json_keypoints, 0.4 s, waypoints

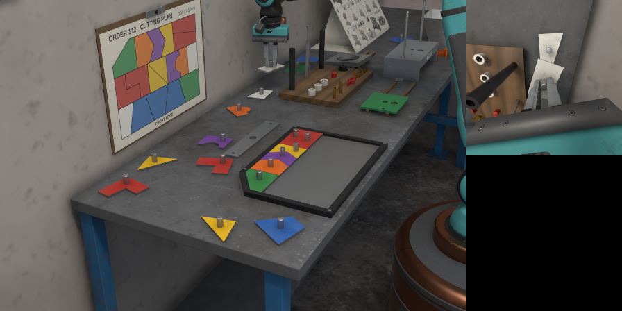R 747 -182 878, 0 0 -100, 99 12 0, 13. Base. Camera 188 1612 1465, 33 -84 -44, -94 -35 -4
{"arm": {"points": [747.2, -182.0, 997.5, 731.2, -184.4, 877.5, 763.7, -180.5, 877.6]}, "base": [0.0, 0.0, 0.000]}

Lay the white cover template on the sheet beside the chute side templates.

{"arm": {"points": [705.1, -64.3, 1027.7, 697.5, -70.0, 907.6, 713.5, -58.0, 907.7]}, "base": [-0.1, 0.0, 0.000]}
